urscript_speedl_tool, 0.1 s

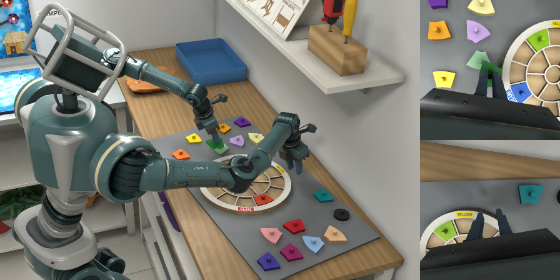R 301 1102 1508, 22 96 16, 64 -2 -76, 28. L 35 1089 1669, 33 93 16, 32 5 -95, 11. Base. Camera 1179, 1 55 84, 100 -1 0

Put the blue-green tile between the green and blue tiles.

speedl(in_tool([0.069, 0.243, 0.027, -0.13, 0.29, 0.53]), a=5) # right
rq_move(190) # right
speedl(in_tool([0.182, 0.179, 0.065, -0.20, 0.16, 0.74]), a=5) # left
rq_move(254) # left
set_base([0.000, 0.000, 0.00])
